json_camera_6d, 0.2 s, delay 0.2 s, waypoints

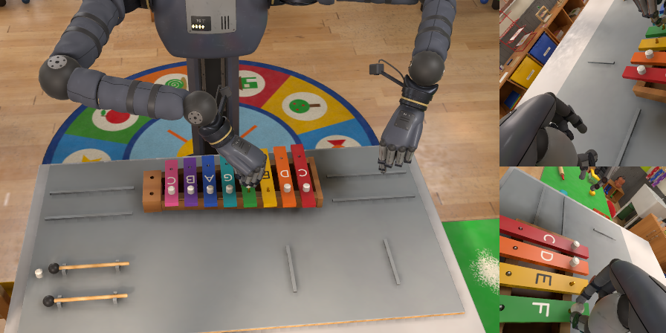R -2 34 1396, -1 71 71, 94 24 -23, 4, tips 15 33 124, 16 58 126, 7 45 63, -10 42 56, -22 42 51. L 306 -10 1376, -1 70 71, 49 -62 62, 14, tips 15 -27 124, 15 -68 126, 6 -43 74, -10 -40 66, -22 -39 59. Camera 1104, 1 -71 -71
{"right": {"position": [-0.002, 0.034, 1.396], "rotation": [0.333, -0.664, 0.670, 0.943, 0.244, -0.228], "gripper": 0.004, "thumb": [0.015, 0.033, 0.124], "index": [0.016, 0.058, 0.126], "middle": [0.007, 0.045, 0.063], "ring": [-0.010, 0.042, 0.056], "little": [-0.022, 0.042, 0.051]}, "left": {"position": [0.306, -0.010, 1.376], "rotation": [-0.873, -0.350, 0.340, 0.488, -0.617, 0.618], "gripper": 0.014, "thumb": [0.015, -0.027, 0.124], "index": [0.015, -0.068, 0.126], "middle": [0.006, -0.043, 0.074], "ring": [-0.010, -0.040, 0.066], "little": [-0.022, -0.039, 0.059]}}

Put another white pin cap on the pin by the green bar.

{"right": {"position": [-0.001, 0.041, 1.401], "rotation": [0.333, -0.668, 0.665, 0.943, 0.241, -0.230], "gripper": 0.000, "thumb": [0.016, 0.043, 0.121], "index": [0.017, 0.048, 0.122], "middle": [0.007, 0.045, 0.063], "ring": [-0.011, 0.042, 0.056], "little": [-0.022, 0.042, 0.051]}, "left": {"position": [0.306, -0.010, 1.376], "rotation": [-0.873, -0.351, 0.339, 0.488, -0.619, 0.616], "gripper": 0.014, "thumb": [0.015, -0.027, 0.124], "index": [0.015, -0.068, 0.126], "middle": [0.006, -0.043, 0.074], "ring": [-0.010, -0.040, 0.066], "little": [-0.021, -0.039, 0.059]}}
